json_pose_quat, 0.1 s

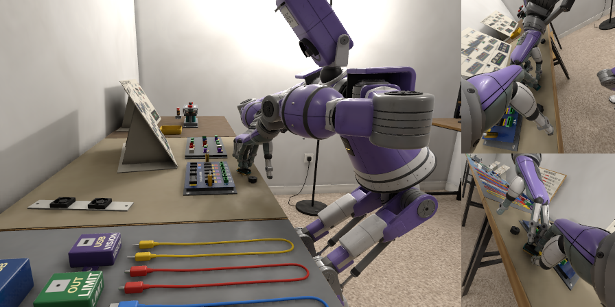R 412 47 19, 23 33 -92, 66 64 39, 2, tips 16 34 123, 17 57 124, 7 45 63, -10 43 56. L 381 129 38, 0 -1 -100, -36 93 -1, 96, tips 15 12 123, 21 -106 124, 5 -105 125, -13 -107 122. Base. Camera 565 965 317, -11 -96 -26, -99 12 1
{"right": {"position": [0.412, 0.047, 0.019], "rotation": [0.043, 0.374, 0.905, 0.199], "gripper": 0.002, "thumb": [0.016, 0.034, 0.123], "index": [0.017, 0.057, 0.124], "middle": [0.007, 0.045, 0.063], "ring": [-0.010, 0.043, 0.056]}, "left": {"position": [0.381, 0.129, 0.038], "rotation": [0.002, -0.182, 0.983, -0.003], "gripper": 0.096, "thumb": [0.015, 0.012, 0.123], "index": [0.021, -0.106, 0.124], "middle": [0.005, -0.105, 0.125], "ring": [-0.013, -0.107, 0.122]}, "base": [0.000, 0.000, 0.000]}

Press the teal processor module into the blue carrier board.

{"right": {"position": [0.412, 0.048, 0.018], "rotation": [0.044, 0.373, 0.906, 0.198], "gripper": 0.006, "thumb": [0.014, 0.030, 0.124], "index": [0.016, 0.057, 0.124], "middle": [0.007, 0.045, 0.064]}, "left": {"position": [0.382, 0.128, 0.033], "rotation": [0.001, -0.182, 0.983, -0.001], "middle": [0.004, -0.108, 0.125]}}
